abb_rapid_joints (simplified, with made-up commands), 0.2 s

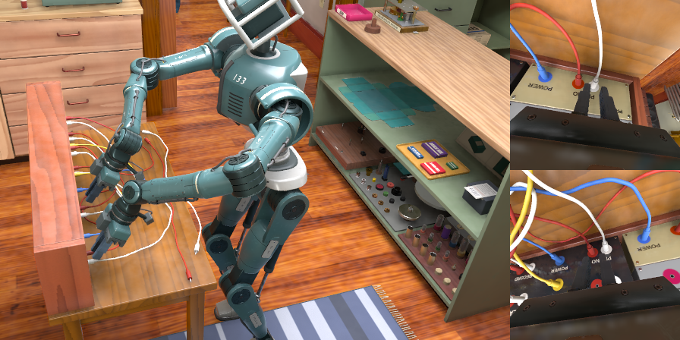R joints 86 -7 -102 67 56 -73 87, 574 96 971, 57 -4 -82, 6 100 0, 17. L joints 98 54 -121 96 -121 43 -119, 584 309 950, 56 1 -83, 0 100 1, 18. Torso joints 456. Base. Camera 618 1392 1979, -32 -75 -58, -94 35 7
T_ROB_R: MoveAbsJ [86.2,-6.9,-102.5,66.5,55.7,-72.5,86.7], v10, fine, tool0;
T_ROB_R: g_MoveTo 17.3;
T_ROB_L: MoveAbsJ [98.0,53.6,-121.1,96.0,-120.6,43.1,-119.4], v10, fine, tool0;
T_ROB_L: g_MoveTo 17.9;
Set_torso [456.0];
Set_base [0.0,0.0,0.0];

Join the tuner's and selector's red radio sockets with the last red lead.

T_ROB_R: MoveAbsJ [89.3,-0.8,-101.2,78.4,56.2,-80.2,95.3], v300, fine, tool0;
T_ROB_R: g_MoveTo 20.3;
T_ROB_L: MoveAbsJ [98.5,55.5,-121.0,99.6,-123.2,45.6,-115.5], v80, fine, tool0;
T_ROB_L: g_MoveTo 35.9;
Set_base [0.3,0.0,0.0];
